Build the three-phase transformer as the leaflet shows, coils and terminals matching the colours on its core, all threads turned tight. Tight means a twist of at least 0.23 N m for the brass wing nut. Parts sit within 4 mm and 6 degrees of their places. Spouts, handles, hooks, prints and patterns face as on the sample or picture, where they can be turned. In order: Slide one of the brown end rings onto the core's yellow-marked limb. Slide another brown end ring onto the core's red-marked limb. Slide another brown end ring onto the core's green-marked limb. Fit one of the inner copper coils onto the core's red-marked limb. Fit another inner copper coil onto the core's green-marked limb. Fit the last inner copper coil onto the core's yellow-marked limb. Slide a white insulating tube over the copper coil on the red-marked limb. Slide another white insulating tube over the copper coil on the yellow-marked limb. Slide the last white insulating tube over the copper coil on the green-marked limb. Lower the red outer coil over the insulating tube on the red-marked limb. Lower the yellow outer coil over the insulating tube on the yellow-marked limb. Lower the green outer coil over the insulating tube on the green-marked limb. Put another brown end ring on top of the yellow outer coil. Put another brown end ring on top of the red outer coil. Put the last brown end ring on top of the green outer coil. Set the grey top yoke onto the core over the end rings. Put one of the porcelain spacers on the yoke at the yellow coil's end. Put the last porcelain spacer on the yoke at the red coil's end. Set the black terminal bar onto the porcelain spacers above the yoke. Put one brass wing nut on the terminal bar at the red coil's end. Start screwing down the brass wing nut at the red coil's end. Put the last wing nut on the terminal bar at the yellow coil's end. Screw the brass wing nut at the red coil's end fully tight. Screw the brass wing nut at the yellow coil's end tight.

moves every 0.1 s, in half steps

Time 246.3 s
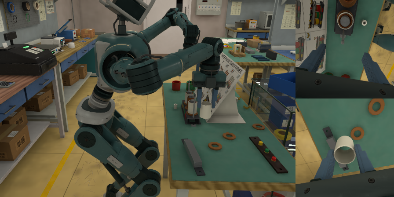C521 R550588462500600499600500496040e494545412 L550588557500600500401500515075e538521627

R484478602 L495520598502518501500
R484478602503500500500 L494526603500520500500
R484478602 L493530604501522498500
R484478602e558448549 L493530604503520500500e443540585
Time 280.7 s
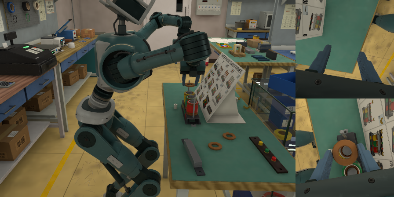C521 R551596541502591542600500495051e535532446 L546581592500600500400500503055e516529659

R502538501
R500524500
R500518500
R498514499
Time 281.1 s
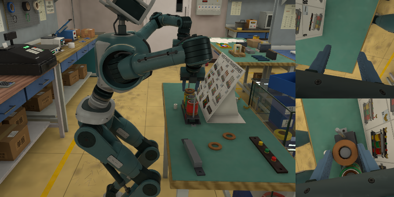C521 R551602541502591542600499495051e536535447 L546581592500600500400500503055e516529659

R498510499
hold
R500502500
hold
hold
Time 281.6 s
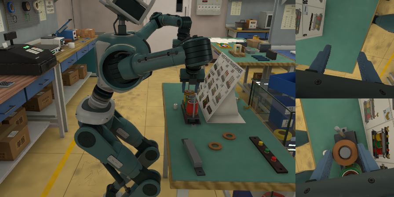C521 R551604541502591542600499495051e536536447 L546581592500600500400500503055e516529659

R500500500500500500517
hold
hold
hold
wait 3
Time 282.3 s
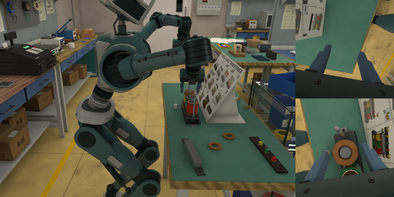C521 R551604541502591542600499495068e536536447 L546581592500600500400500503055e516529659

hold
R500498500
R500488500
R500474500
R501456496
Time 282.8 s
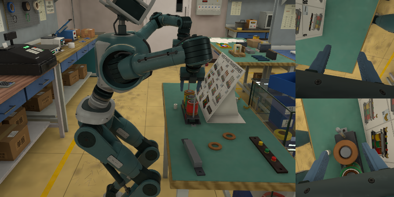C521 R551601541502591542600499495068e536535446 L546581592500600500400500503055e516529659

R499440489499500502500
R499440473496500502500
R499450457494500500506
R497470439492500501500e464488462
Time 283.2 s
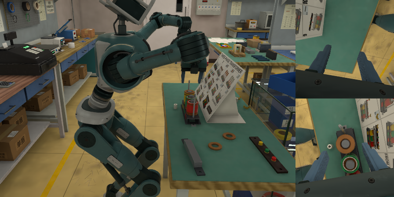C521 R551589535502592540600500495072e531531441 L546581592500600500400500503055e516529659

R495492422487500500500e460496455
R497512405484498500500e456510447
R497526395483500501500e452522443
R499532391483500501500e449528443
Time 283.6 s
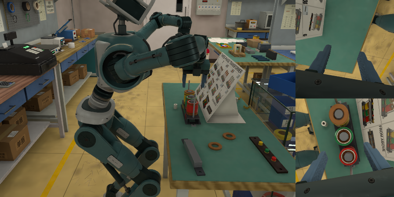C521 R550590515502595530600500496074e521533430 L546581592500600500400500503055e516529659

R503532392483500501500e449528449
R510534393483500501500e453528457
R517534391483500501500e455528464
R524534392483500501500e459524471
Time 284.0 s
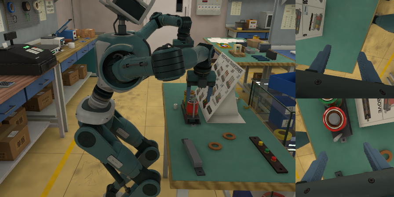C521 R552597491500598518600500496074e510539419 L546581592500600500400500503055e516529659

R529532396482500500500
R530530397482500500500
R532530401483500501500
R529526414486500501500
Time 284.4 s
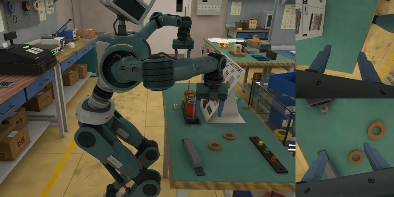C521 R558604469500600506600501496074e503544415 L546581592500600500400500503055e515529659

R522520432487500500500
R515514455
R509508474496500499500
R505504488497500500500
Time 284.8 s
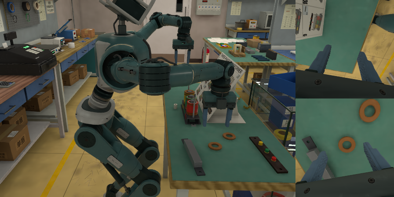C521 R562607458500600500600500496074e502547414 L546581592500600500400500503055e516529659

hold
hold
hold
R500506497
R500516494
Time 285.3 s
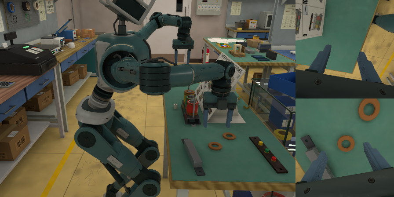C521 R562608457499600500600501496074e502547414 L546581592500600500400500503055e516529659

R499532492
R500546487
R500556484e497508497
R500558484
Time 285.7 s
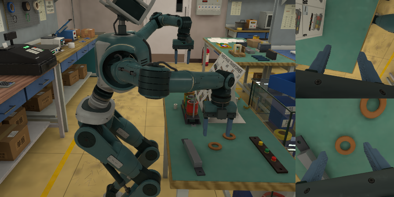C521 R562618455499600500600501496074e501549413 L546581592500600500400500503055e516529659

R501550490
R500538494
R498522499
R498512499
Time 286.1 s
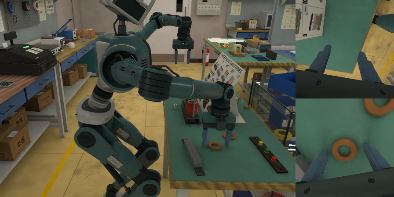C521 R562626453499600500600501496074e502551413 L546581592500600500400500503055e515529659

R500506500
hold
hold
R500498500500500500473
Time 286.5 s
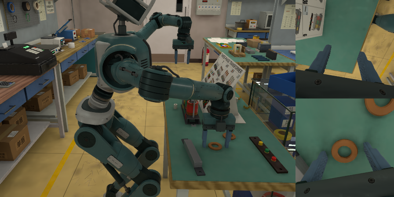C521 R562627453499600500600501496074e502551413 L546581592500600500400500503055e515529659

hold
R500500500
hold
hold
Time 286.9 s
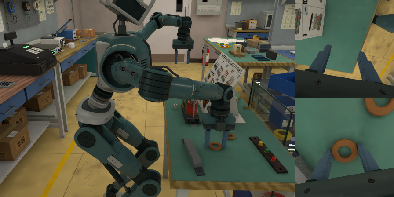C521 R562627453499600500600501496051e502551413 L546581592500600500400500503055e515529659

hold
hold
R500500500500500500495
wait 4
R500490500
R500474500
R500452503
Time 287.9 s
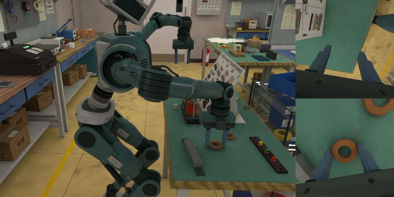C521 R562624453500600500600500496051e501551413 L546581592500600500400500503055e515529659

R498432506
R494422516
R489420528
R481428544e506470508
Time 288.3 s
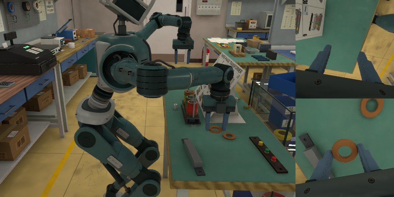C521 R561608457500600500600500496051e500547413 L546581592500600500400500503055e515529659

R475438557
R469450573
R466458586
R460464592
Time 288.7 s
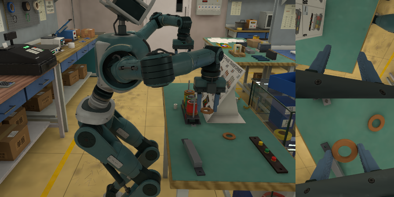C521 R554596472500600499600500496051e504541416 L546581592500600500400500503055e516529659

R459466594e540456534
R461468595e541450541
R461472595e545452549
R462476594e545454555
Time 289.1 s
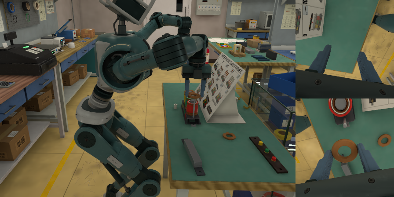C521 R545589493500600499600500496051e514530426 L546581592500600501400500503055e516529659

R463480589
R468486578
R475492563
R483496541
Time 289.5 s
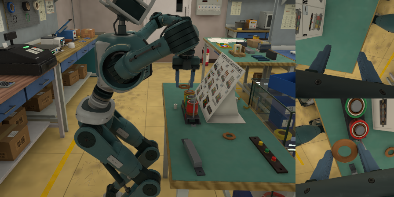C521 R538586510500600499600500496051e522522438 L546581592500600500400500503055e516529659

R489498525
hold
R500500503
hold
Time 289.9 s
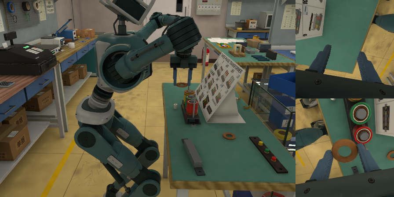C521 R537586513500600499600500496051e524521440 L546581592500600500400500503055e516529659

hold
R508502499
R518506497
R531512495
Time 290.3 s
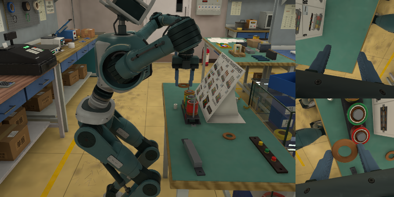C521 R539587513500600499600500496051e524522440 L546581592500600500400500503055e516529659

R543516492e509508502
R548526493
R544536495
R531548495500500497500
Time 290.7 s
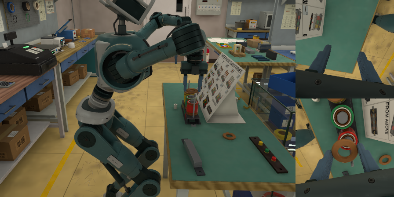C521 R549593512500600499600500496051e527525441 L546581592500600500400500503055e516529659

R515552497
R504544498
R500532500
R500522500
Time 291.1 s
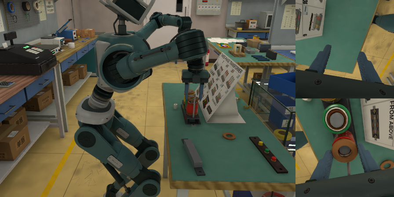C521 R550602511501600499600499496051e530530441 L546581592500600500400500503055e516529659

R500516500
R500510500
R500506500
hold
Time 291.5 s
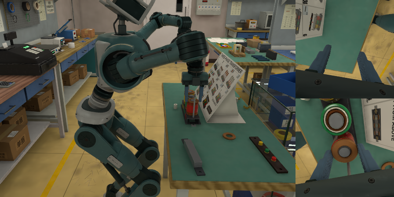C521 R550604511501600499600499496051e531531441 L546581592500600500400500503055e516529659

hold
R500500500500500500517
hold
hold
hold
